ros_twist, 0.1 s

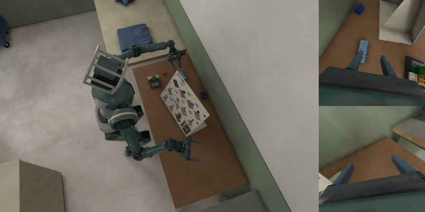R 455 -504 189, 81 -33 -48, -37 -93 1, 110. L 578 233 89, 7 -72 -69, -99 -11 1, 52. Base. Camera 147 -725 1503, 11 42 -90, 96 -29 -2

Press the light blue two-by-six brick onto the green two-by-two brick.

right_twist: {linear: {x: 0.000, y: 0.000, z: 0.000}, angular: {x: 0.00, y: 0.00, z: 0.00}}
right_gripper: {position: 0.110}
left_twist: {linear: {x: 0.062, y: -0.037, z: -0.068}, angular: {x: -0.02, y: 0.06, z: 0.04}}
left_gripper: {position: 0.052}
cmd_vel: {linear: {x: 0.000, y: 0.000}, angular: {z: 0.00}}
